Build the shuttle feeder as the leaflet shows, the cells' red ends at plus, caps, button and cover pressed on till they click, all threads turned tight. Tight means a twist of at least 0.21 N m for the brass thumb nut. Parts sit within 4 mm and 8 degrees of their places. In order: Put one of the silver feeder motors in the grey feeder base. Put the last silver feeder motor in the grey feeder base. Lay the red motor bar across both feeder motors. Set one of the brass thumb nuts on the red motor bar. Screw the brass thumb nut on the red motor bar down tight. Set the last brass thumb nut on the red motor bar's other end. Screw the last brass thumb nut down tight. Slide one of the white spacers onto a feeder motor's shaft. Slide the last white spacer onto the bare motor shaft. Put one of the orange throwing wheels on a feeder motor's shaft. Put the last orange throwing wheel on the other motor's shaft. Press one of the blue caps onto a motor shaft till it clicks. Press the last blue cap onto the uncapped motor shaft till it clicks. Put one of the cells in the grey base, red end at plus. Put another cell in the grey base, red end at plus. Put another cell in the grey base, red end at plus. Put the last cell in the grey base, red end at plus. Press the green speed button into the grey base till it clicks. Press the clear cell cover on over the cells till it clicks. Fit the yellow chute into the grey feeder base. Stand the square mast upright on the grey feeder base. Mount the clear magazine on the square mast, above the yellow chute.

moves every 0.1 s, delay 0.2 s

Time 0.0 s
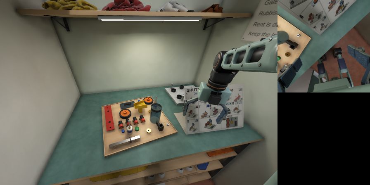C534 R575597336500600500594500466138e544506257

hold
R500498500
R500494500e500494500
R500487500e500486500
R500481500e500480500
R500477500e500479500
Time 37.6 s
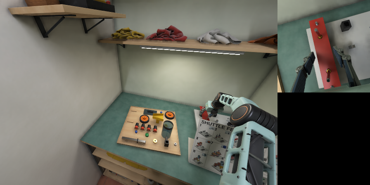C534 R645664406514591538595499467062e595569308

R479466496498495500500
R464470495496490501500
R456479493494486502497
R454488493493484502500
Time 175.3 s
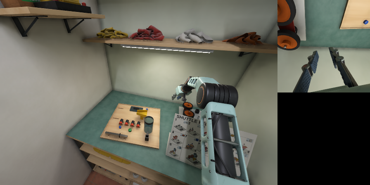C534 R581640435496585553400501490038e562551318

R448503506500494500497e483500504
R447506507500493500500
R448509507500493500500
R449512506500493500500
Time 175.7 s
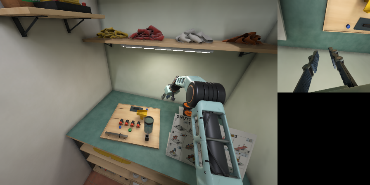C534 R561641437491585552402500482035e553550320

R451516506500494500500
R452522506500494501500
R460530505500495501500
R468537504500496500500
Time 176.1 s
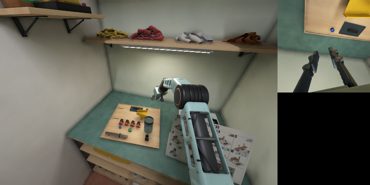C534 R536647441485585550404501471035e544554323

R478541503
R486541501500499500500
R494532501
R498521500
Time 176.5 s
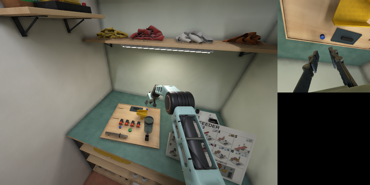C534 R523664442483585549406500467035e538565328

R500509500
hold
hold
hold
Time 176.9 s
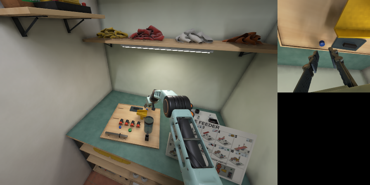C534 R522672443483585549406500466035e537572330

R500506500
R500513501
R500517501
R500517500
R500513500
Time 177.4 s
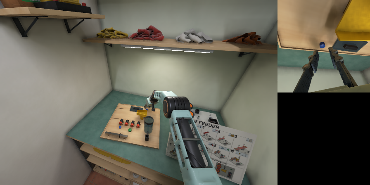C534 R522674443483585549406500466035e537574330

R500508500
hold
hold
hold
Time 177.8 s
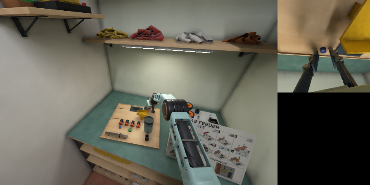C534 R522680443483585549406500466035e537578331

R500500500500500500465
hold
hold
hold
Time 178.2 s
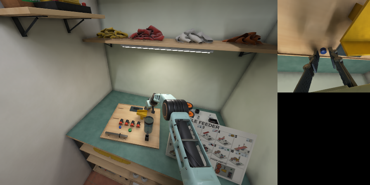C534 R522680443483585549406500466028e537578331

hold
hold
hold
hold
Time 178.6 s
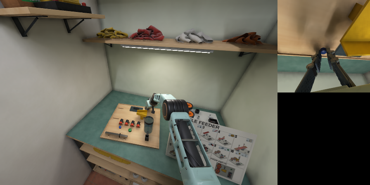C534 R522680443483585549406500466019e537578331

R500491500
R501480500
R503466500
R505457499500501500500
R512451498500503500500
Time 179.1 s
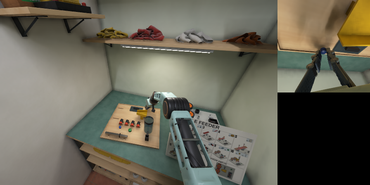C534 R522674443483585550406500466019e537575331

R518451497499504500500
R526456497499504500500e512473488
R534462496500505500500
R543468495500506500500
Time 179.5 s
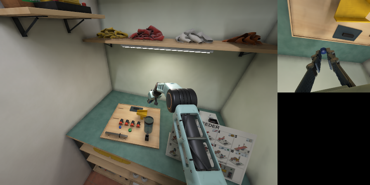C534 R528653442485585550404500471019e538561326

R546476495499506500500
R550482495499506500500
R552486494500506500500
R554490493500506500500
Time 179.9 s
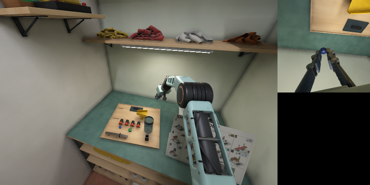C534 R547641439489585551402500479019e545551322

R552494494500506500500
R553495494500507500500
R553497494500507500500
R555499493500506499500
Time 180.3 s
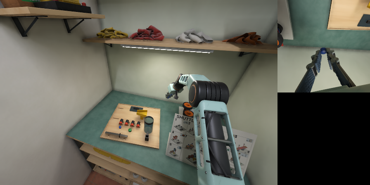C534 R570637436494585552401500488019e554549319

R554501494500505499500
R554503493500505500500
R553504494501504500500
R549507494
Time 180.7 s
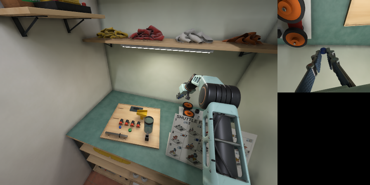C534 R594636433499585552400500497019e563551318

R542510495500501500500
R529513497500501500500
R515512498
R505507499
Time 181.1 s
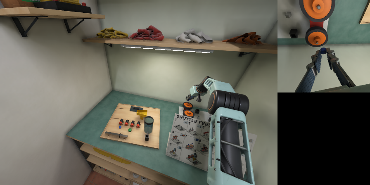C534 R614640430500585552400500500019e574559317

R502502500
hold
hold
R499505500
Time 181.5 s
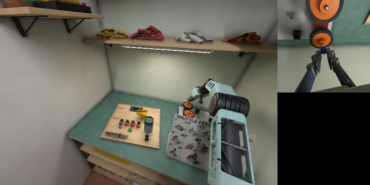C534 R616643430500585553400500500019e576562318

R499511500
R500512500
R500509500
R500507500
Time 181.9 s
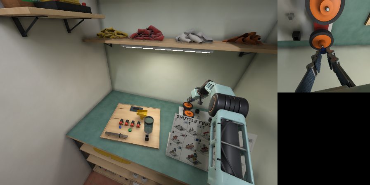C534 R616646430500585553400500500019e576562318

R500506500
R500504500
hold
hold
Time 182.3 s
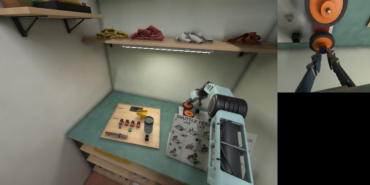C534 R616648430500585553400500500019e577564318

hold
R500503500
R500507500
R500509500
R500513500
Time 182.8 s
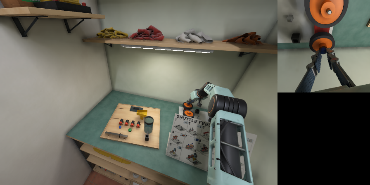C534 R616649430500585553400500500019e577564319

R500516500
R500518499
R499518499
R499517499
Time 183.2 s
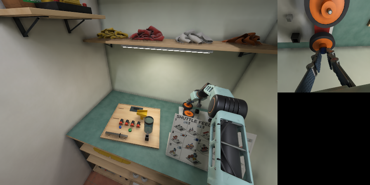C534 R617649431501584554400501500019e578564319

R499512499
R500506499
R500501500
R499496500
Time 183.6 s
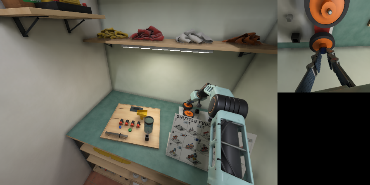C534 R616649431501584554400501500019e577564319

hold
R500496500
hold
hold
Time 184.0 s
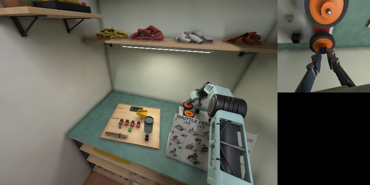C534 R616649430500585552400500500019e577564318

R500496500500500500511
hold
hold
hold
hold
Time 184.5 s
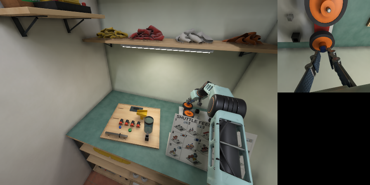C534 R616648430501585552400500500029e577564319

hold
hold
hold
R499492500
R495484498
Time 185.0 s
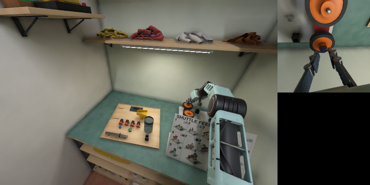C534 R616648430500585552400500500030e577564319

R480482494e492473491
R464486491500499500500e485465489
R454489489499494500500
R451493487497489500500
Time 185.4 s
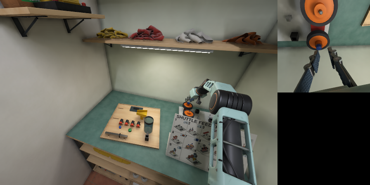C534 R610642428500585553400500500030e575558317

R453496487495485500500
R457498489495483500500
R460499490495482499500
R462499489494481499500
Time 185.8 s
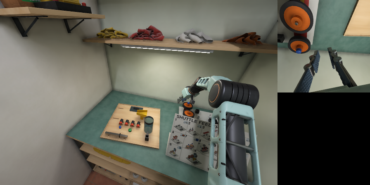C534 R590639424492587548402501483030e568546313

R464499490495482499500
R466500491495482499503
R467500491495482498500
R469500492496482498500
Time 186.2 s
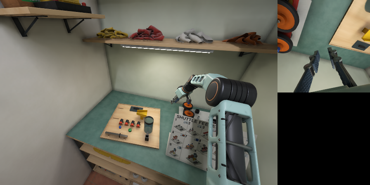C534 R573639419482591538410500457030e565544313

R469500492496482498500
R471500492496483497500
R470501491496483497500
R471500492497483497500
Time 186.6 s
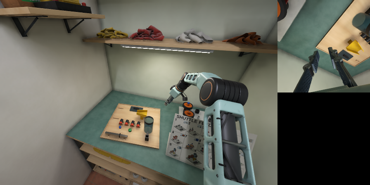C534 R560639416477594527425500434033e561545315

R471500492497482496500
R471501492497482496500
R471501493498482496500
R473501492498483496500
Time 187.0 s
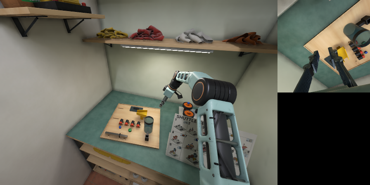C534 R548639412476596517442500418033e556546317

R473501492498483496500
R472501493498482496500
R473502493498482496500
R472502492499483495503
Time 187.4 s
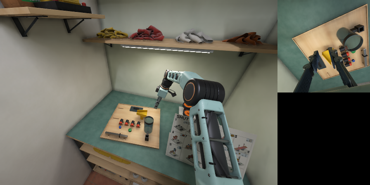C534 R535639409479598507469500405033e550548319

R472501492500483495500
R473501492500483496500
R473502493500483496500
R472502493500482495500e485503502
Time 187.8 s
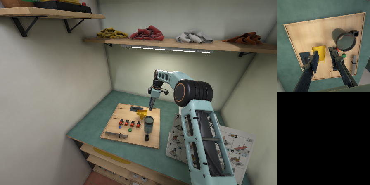C534 R522640406486599501496500400036e543549320

R471502492500482495500
R472503492501483496500
R471504492501483496500
R471504492501483496500
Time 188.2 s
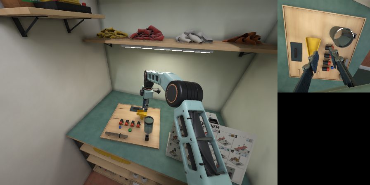C534 R510641402493600498523500403036e536550321

R470505492502482495500
R469505492503482496500
R468505492503483496500
R468507492502483496500
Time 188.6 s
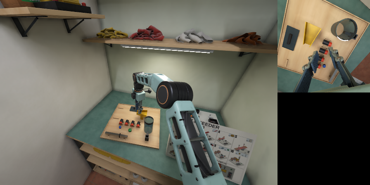C534 R497643399500600500548500412036e527550320

R467509492502483497500
R464510491503482497500
R464513490504483497500
R462518490504483497500
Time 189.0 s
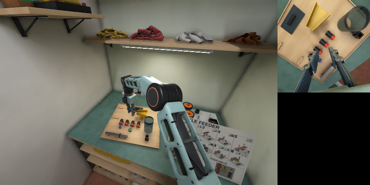C534 R483646396505600504569499428036e519550318

R463525491503485498500
R464532491503488499500
R472538493502493499500
R482539495
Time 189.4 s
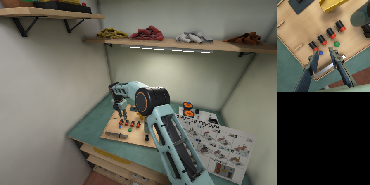C534 R466655392507599510585499447036e509553317

R492531499
R497522500
R499510500
hold
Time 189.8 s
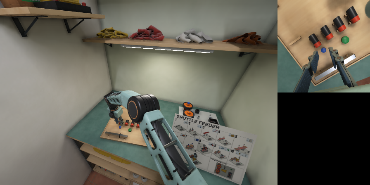C534 R459670390508599512587499450036e502562318

hold
hold
R499506501
R499513501
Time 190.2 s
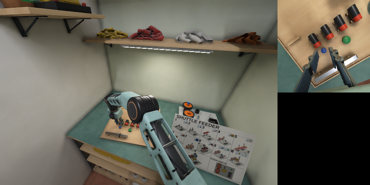C534 R459672390508599512587499450036e502564319

R500517500
R500517500e501510503
R500514500e501509503
R500508500e501505502
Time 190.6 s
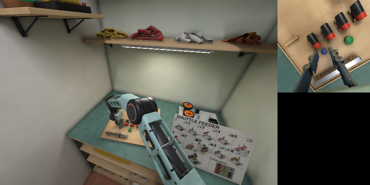C534 R459677390508599512587499450036e501567320

R500504500
hold
hold
R500499500500500500464
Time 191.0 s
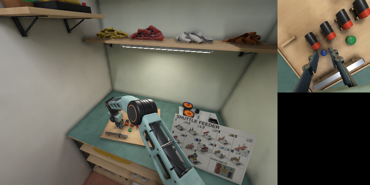C534 R459680390508599512587499450036e501569321

hold
R500500500
hold
hold
hold
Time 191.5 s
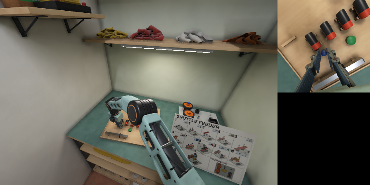C534 R459680390508599512587499450019e501569321

hold
hold
R500493500
R501484500
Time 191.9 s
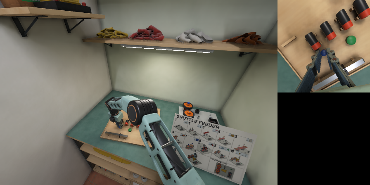C534 R459680390508599512587499450018e501569321

R502474500
R503468500
R506459500
R510453501
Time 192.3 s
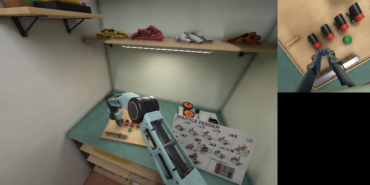C534 R460672390507599512587500450018e502565320

R516452501
R522453502
R530457503
R535462504
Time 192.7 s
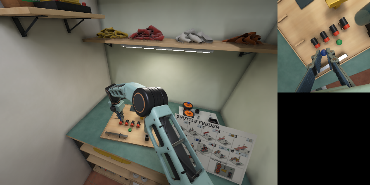C534 R465652390507599512587500450018e507553316

R541468505
R545474505
R548479505
R550481505e530485494
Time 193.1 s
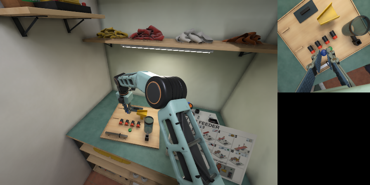C534 R481636392507599512587500450018e517541312

R551485506
R551489506
R551491506
R551493505
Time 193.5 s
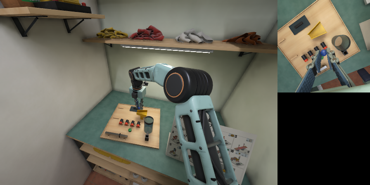C534 R503628394507599512587500450018e530534309

R552494506
R553496506
R553497506
R553497506
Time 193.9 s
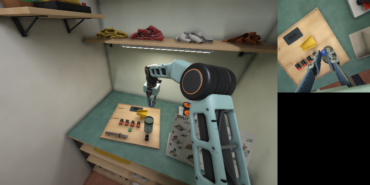C534 R526625397507599512587500450018e540531307

R552499506
R553500506
R552502506
R553502506
